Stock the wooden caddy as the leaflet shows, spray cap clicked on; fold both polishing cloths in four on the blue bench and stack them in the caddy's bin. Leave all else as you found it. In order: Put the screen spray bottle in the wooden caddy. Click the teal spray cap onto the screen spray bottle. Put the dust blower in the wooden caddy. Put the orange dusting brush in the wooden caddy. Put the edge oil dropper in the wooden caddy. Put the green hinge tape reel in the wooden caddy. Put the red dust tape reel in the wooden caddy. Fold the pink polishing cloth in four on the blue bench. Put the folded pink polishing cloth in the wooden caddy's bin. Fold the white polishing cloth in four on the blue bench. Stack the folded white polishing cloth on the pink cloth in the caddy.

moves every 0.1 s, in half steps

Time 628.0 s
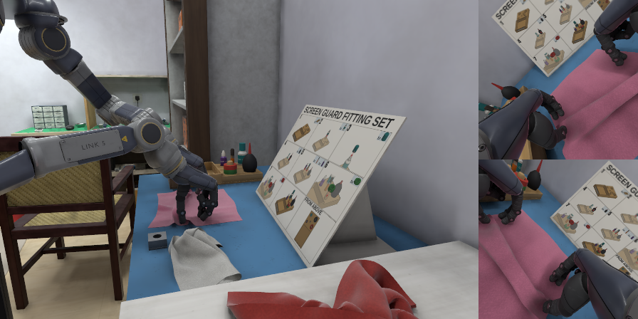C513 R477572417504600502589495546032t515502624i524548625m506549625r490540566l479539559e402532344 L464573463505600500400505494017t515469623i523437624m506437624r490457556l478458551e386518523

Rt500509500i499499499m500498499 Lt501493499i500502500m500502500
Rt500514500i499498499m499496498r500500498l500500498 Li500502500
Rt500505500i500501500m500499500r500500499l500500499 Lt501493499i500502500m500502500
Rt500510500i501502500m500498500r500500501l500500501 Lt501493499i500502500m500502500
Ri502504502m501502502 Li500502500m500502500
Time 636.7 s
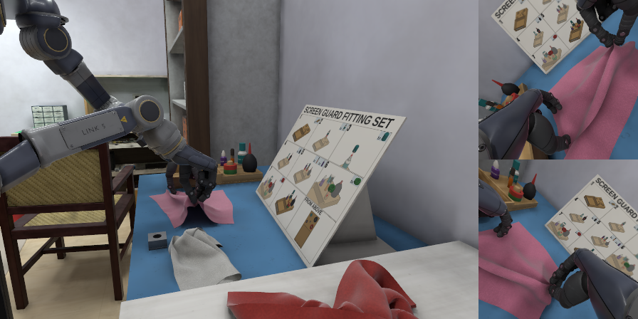C513 R477561417505600503589495546000t515529624i522543623m507544624r490543556l478541551e404531344 L459573462503600500400503494051t515487624i524421625m507421625r490460566l479461559e383519524

L500506500t501496500r500500499
R498500501 L503506501t501492500i500504500m500504500r500500497l500499498
L504506501t501489499i500504500m500504499l501500497
L505506503501500497500t501491500r500500497l501499497
L505506503t502487499i500503500m500503499r500500497l501499498
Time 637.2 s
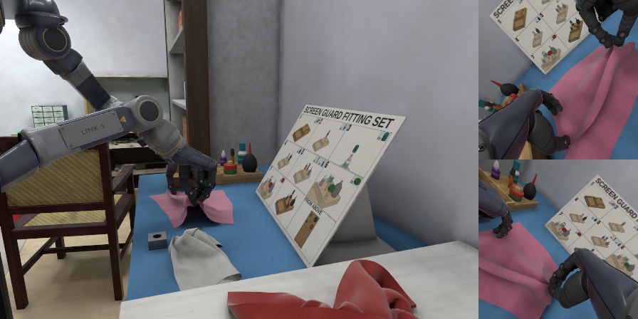C513 R477561418505600503589494546000t515529624i522543623m507544624r490543556l478541551e404531344 L460573462502600500400502495046t514487624i524425625m506426624r490460563l479461557e384519524

L508506504501498496500t502489499i500501500m500501500r500500497l500500498
L508506504t502486499i500502500m500502500r500500497l500500498
L508506504501500496500t502488499i500501500m500501500r500500497l500500498
L507506502t502486499i500502500m500502500l500499498
L507506502t502488499i500501500m500501500r500499497l500499498
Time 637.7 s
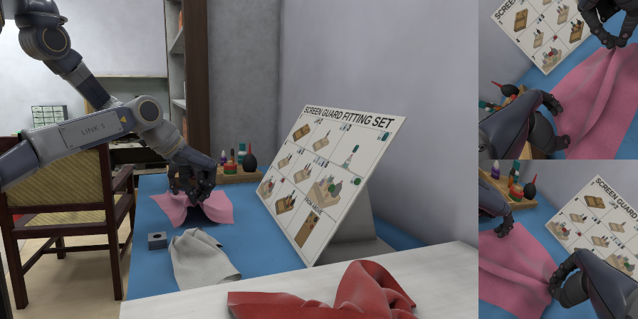C513 R477561417505600503589495546000t515529624i522543623m507544624r490543556l478541551e404531344 L461572462503600500400503495043t514486624i524428625m506428624r490460559l479460553e384519523

L508506504t502486499i500502500m500502500l500499498
Lt502485499i500502500m500502500
L505506503t502485498i500502499r499499499l500499499
Lt502484498i500502499m500502500
Li500502500m500502500r500499499
